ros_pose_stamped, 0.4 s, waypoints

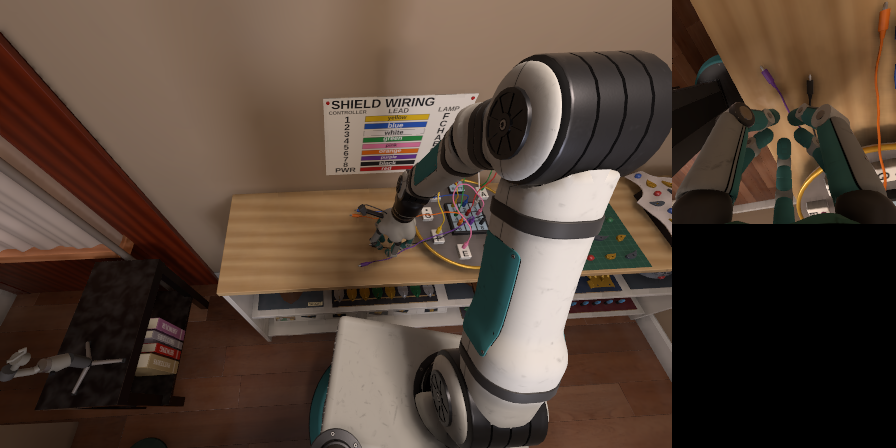R 437 117 107, -5 10 -99, 46 -88 -11, 26, tips 0 -22 147, 20 -6 146, 12 17 146, -12 17 146, -20 -6 146. Base. Camera 10 199 864, 53 9 -85, 16 -99 0
pose: {position: {x: 0.4366, y: 0.1173, z: 0.1065}, orientation: {x: -0.970, y: -0.237, z: 0.015, w: 0.055}}
gripper: {position: 0.0257}
thumb: {thumb_x: 0.0000, thumb_y: -0.0216, thumb_z: 0.1468}
index: {index_x: 0.0196, index_y: -0.0064, index_z: 0.1464}
middle: {middle_x: 0.0121, middle_y: 0.0165, middle_z: 0.1464}
ring: {ring_x: -0.0120, ring_y: 0.0167, ring_z: 0.1463}
little: {little_x: -0.0203, little_y: -0.0065, little_z: 0.1464}
base: {forward: 0.0000, left: 0.0000, turn_left: 0.000}

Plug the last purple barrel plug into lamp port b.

pose: {position: {x: 0.4156, y: 0.1615, z: 0.0180}, orientation: {x: -0.970, y: -0.222, z: 0.023, w: 0.099}}
gripper: {position: 0.0261}
thumb: {thumb_x: 0.0000, thumb_y: -0.0218, thumb_z: 0.1469}
index: {index_x: 0.0198, index_y: -0.0064, index_z: 0.1465}
middle: {middle_x: 0.0124, middle_y: 0.0168, middle_z: 0.1465}
ring: {ring_x: -0.0121, ring_y: 0.0170, ring_z: 0.1465}
little: {little_x: -0.0207, little_y: -0.0065, little_z: 0.1465}
base: {forward: -0.0001, left: 0.0001, turn_left: 0.000}
